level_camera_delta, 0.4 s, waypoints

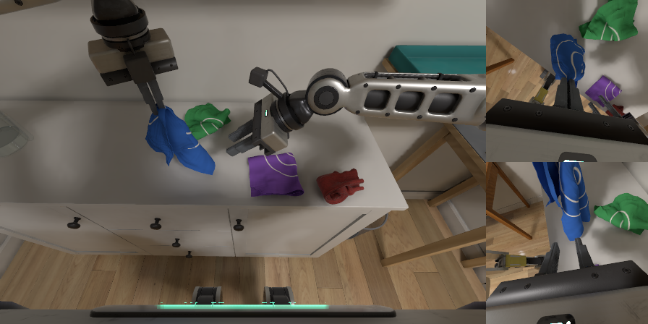R -20 335 291, -74 67 5, 7 0 100, 31. L -167 254 315, 0 100 0, 90 0 44, 2. Base. Head 0 54. Camera 1285, 0 81 58, 100 0 0

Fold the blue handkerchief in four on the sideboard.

R492498500500499500500 L505499504500523500502
